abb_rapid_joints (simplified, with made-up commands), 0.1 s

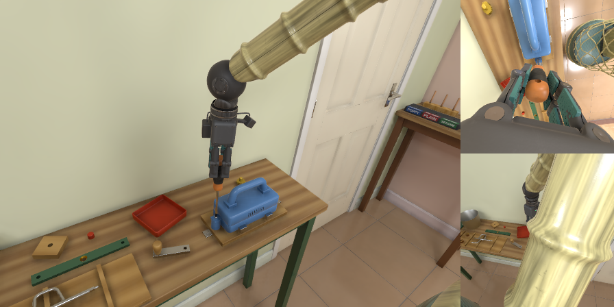R joints 153 16 20 114 -31 -47 154, 658 -155 1101, 2 2 -100, -86 51 -1, 32. Torso joints 645. Base. Camera 191 196 1514, 65 -54 -53, -60 -80 7
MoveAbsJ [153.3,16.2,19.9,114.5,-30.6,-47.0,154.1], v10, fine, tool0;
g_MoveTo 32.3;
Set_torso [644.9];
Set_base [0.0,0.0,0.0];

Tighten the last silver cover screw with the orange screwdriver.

MoveAbsJ [153.0,15.9,19.9,114.3,-30.8,-47.3,153.9], v20, fine, tool0;
g_MoveTo 23.1;
